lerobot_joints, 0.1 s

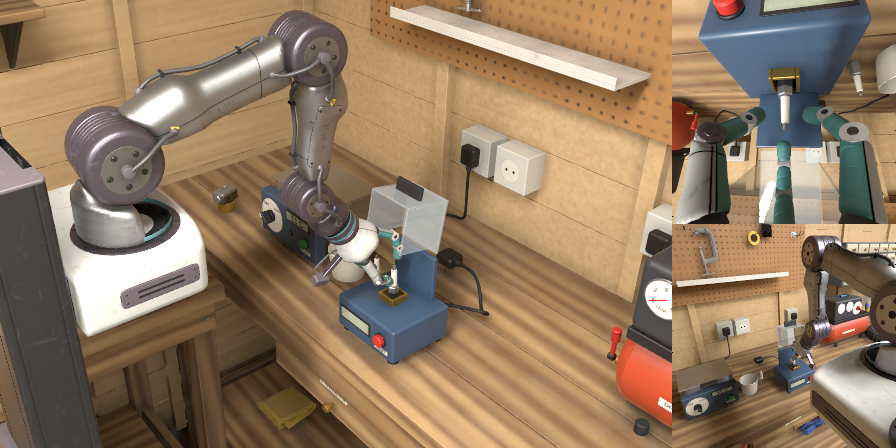R joints 7 66 124 -49 -61, 479 -49 151, 63 -8 -77, 48 82 31, 42, tips 0 -27 123, 24 14 123, -24 14 123. Torso joints 872. Camera -270 -896 899, 52 69 -51, 79 -61 -1
{"j1.pos": 6.8, "j2.pos": 65.8, "j3.pos": 123.7, "j4.pos": -48.7, "j5.pos": -60.5, "grip.pos": 35, "thumb_x.pos": 0.0, "thumb_y.pos": -27.2, "thumb_z.pos": 122.8, "index_x.pos": 24.0, "index_y.pos": 13.9, "index_z.pos": 122.8, "middle_x.pos": -24.0, "middle_y.pos": 13.9, "middle_z.pos": 122.8, "t1.pos": 872.3}

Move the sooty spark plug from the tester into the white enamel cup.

{"j1.pos": 6.8, "j2.pos": 68.7, "j3.pos": 119.1, "j4.pos": -47.0, "j5.pos": -60.6, "grip.pos": 35, "thumb_x.pos": 0.0, "thumb_y.pos": -27.3, "thumb_z.pos": 122.8, "index_x.pos": 24.1, "index_y.pos": 14.3, "index_z.pos": 122.9, "middle_x.pos": -24.1, "middle_y.pos": 14.3, "middle_z.pos": 122.9, "t1.pos": 872.3}
